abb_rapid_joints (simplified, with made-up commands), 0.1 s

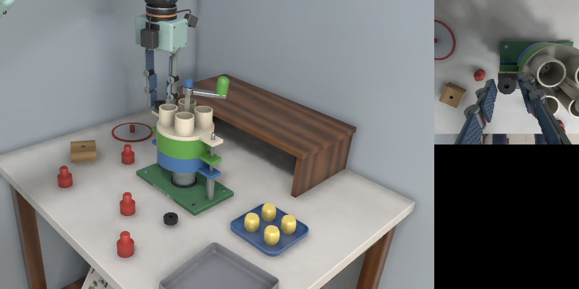R joints 18 44 47 83 -34 68 -163, 580 104 186, -1 -1 -100, 29 -96 1, 37. Torso joints 329. Base. Camera -9 -680 607, 62 63 -48, 73 -68 6
MoveAbsJ [18.2,44.2,46.5,82.9,-33.6,67.8,-163.5], v10, fine, tool0;
g_MoveTo 37.4;
Set_torso [328.5];
Set_base [0.0,0.0,0.0];

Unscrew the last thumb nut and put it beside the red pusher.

g_MoveTo 39.5;
Set_base [0.0,-0.2,0.0];
